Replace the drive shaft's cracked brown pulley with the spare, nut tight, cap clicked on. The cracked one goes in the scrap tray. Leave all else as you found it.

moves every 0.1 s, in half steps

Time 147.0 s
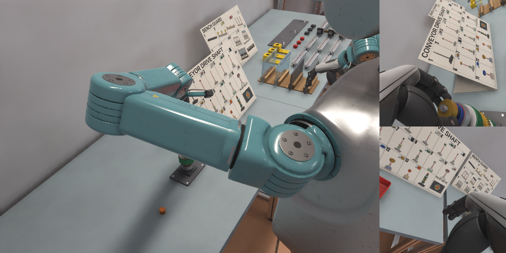C537 R607655499500600500446500584096t515488623i521606624m504606625e691595462 L485647458500600499505499400025t515473624i524433625m506433625e462573370

L501500502502568499500t502476492i498514496m500512496e491530489
L501500502502566499500t502477493i498513497e486560490
L501500502500566500500t502479493i498511497m500510497e489578498
L501500502499576503500t502481494i498510497m500508497e498590515
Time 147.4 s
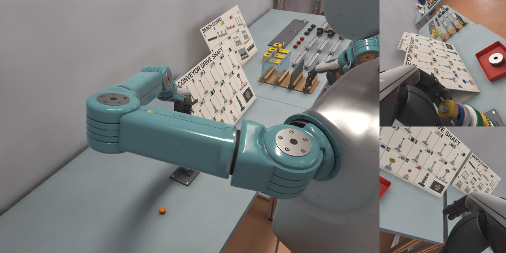C537 R607655499500600500446500584096t515488623i521606624m504606625e691596462 L485647458500600500459500409025t515474624i525434625m506434625e460584369

L500502500498590501500t501486496i498507498m500506498
L500502500500600500500t500489498i499505499m501504499
L500502500500602500500t500488497i499507498
L502502499500590500500t500493498i499504499m500503499
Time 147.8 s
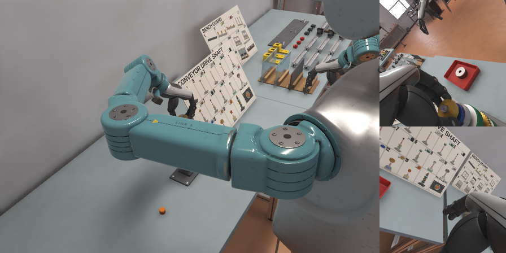C537 R607655499500600500446500584096t515488623i521606624m504606625e691596462 L485647459500600501410500456026t516474624i524433626m506433626e465595380

L502502499498568501500t500499500i500501500m499501500
L502502499498542501500t500501500i500499500m499499500
L502500499498520501500t500501500i500498500m500498500
Lt499501500i500498500m500497500
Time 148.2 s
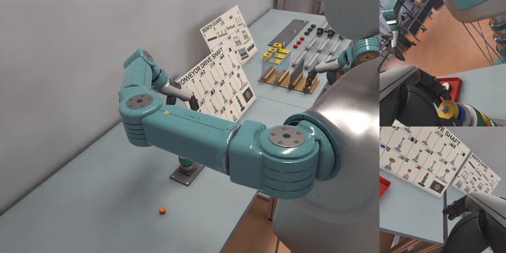C537 R607655499500600500446500584096t515488623i521606624m504606625e691596462 L485647459501600501401501488030t516477625i524432626m505432626e470596390

Lt500502500i500497500m500497500
Lt499505500i500494500m500495500
hold
Lt499502500m501497500
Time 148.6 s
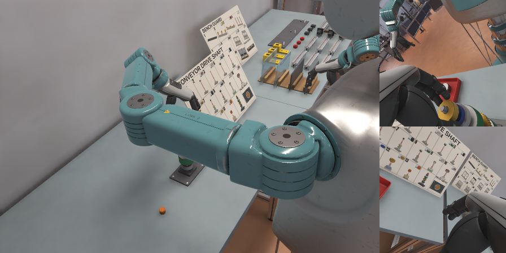C537 R607655499500600500446500584096t515488623i521606624m504606625e691596462 L486647459501600500401501489038t516480625i524427626m505428626e470596390

L499502498498498501500
L499502498498484501500
L498500501500466500500
L498500501500440500500e467492441
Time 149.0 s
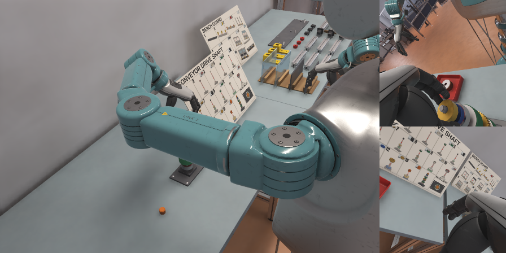C537 R607655499500600500446500584096t515488623i521606624m504606625e691596462 L485647459500600500403500477041t515481625i524425626m506426626e468596387

L499500498500416500500
L499498498502406499500
L500498500503408501500e473468432
L500498500502412499500
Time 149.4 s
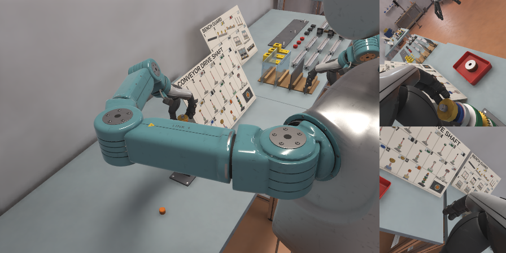C537 R607655499500600500446500584096t515488623i521606624m504606625e691595462 L485647458500600499430499429041t515481625i524425626m506426626e461592372

L503498501502416499500e490456466
L502500499502422499500
L502498499502422499500e498484489
L500500500502418499500
